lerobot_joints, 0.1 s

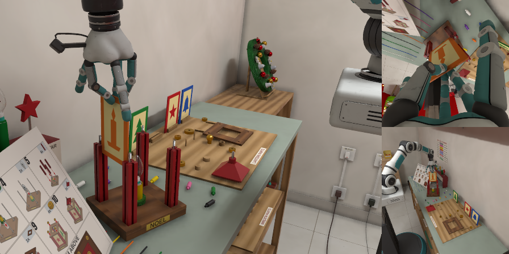R joints -37 46 68 -8 72 152, 595 359 308, 0 -18 -98, -38 -91 16, 0, tips 0 -7 145, 95 -31 143, 5 6 149, -6 6 147, -89 -29 145. Torso joints 805. Base. Camera 145 988 526, 37 -87 -34, -91 -41 6
{"j1.pos": -36.9, "j2.pos": 46.4, "j3.pos": 67.8, "j4.pos": -8.4, "j5.pos": 72.1, "j6.pos": 152.4, "grip.pos": 0, "thumb_x.pos": 0.0, "thumb_y.pos": -7.4, "thumb_z.pos": 145.0, "index_x.pos": 95.3, "index_y.pos": -30.9, "index_z.pos": 142.8, "middle_x.pos": 4.6, "middle_y.pos": 5.6, "middle_z.pos": 149.5, "ring_x.pos": -6.2, "ring_y.pos": 6.2, "ring_z.pos": 146.9, "little_x.pos": -89.5, "little_y.pos": -28.8, "little_z.pos": 145.1, "t1.pos": 805.0, "forward.pos": 0.0, "left.pos": 0.0, "turn_left.pos": 0.0}

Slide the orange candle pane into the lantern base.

{"j1.pos": -36.9, "j2.pos": 48.9, "j3.pos": 69.1, "j4.pos": -8.6, "j5.pos": 68.3, "j6.pos": 153.1, "grip.pos": 13, "thumb_x.pos": -1.0, "thumb_y.pos": 13.7, "thumb_z.pos": 130.0, "index_x.pos": 95.4, "index_y.pos": -30.9, "index_z.pos": 142.8, "middle_x.pos": -13.4, "middle_y.pos": -20.3, "middle_z.pos": 126.5, "ring_x.pos": 9.6, "ring_y.pos": -12.9, "ring_z.pos": 128.6, "little_x.pos": -89.9, "little_y.pos": -29.0, "little_z.pos": 144.6, "t1.pos": 805.0, "forward.pos": -0.1, "left.pos": 0.0, "turn_left.pos": 0.0}
